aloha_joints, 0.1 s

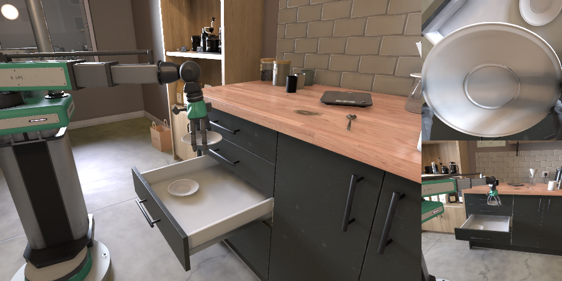R joints -64 105 141 0 -83 -90, 386 680 805, 6 12 -99, -90 44 0, 126, tips 19 -79 143, 18 80 142, -18 79 143, -18 -80 143. Torso joints 719. Camera 1229 396 1149, -87 33 -36, 36 93 -3
[-1.112, 0.105, 0.141, 0.002, -1.440, -1.571, 1.00, 0.019, -0.079, 0.143, 0.018, 0.080, 0.142, -0.018, 0.079, 0.143, -0.018, -0.080, 0.143, 0.719]

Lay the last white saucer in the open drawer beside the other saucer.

[-1.112, 0.105, 0.140, 0.002, -1.434, -1.571, 1.00, 0.018, -0.062, 0.149, 0.018, 0.054, 0.150, -0.018, 0.056, 0.151, -0.018, -0.053, 0.151, 0.691]
